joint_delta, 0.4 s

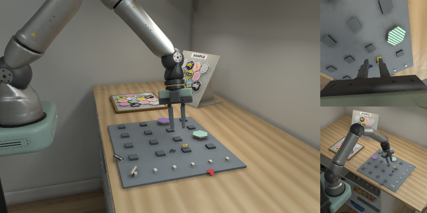R joints 13 37 1 101 -28 42 -57, 553 -182 891, -1 -32 -95, 91 -39 12, 26. Torso joints 514. Camera 264 -941 1230, 27 91 -32, 96 -29 0

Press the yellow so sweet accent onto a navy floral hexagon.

R515541480472472475485500
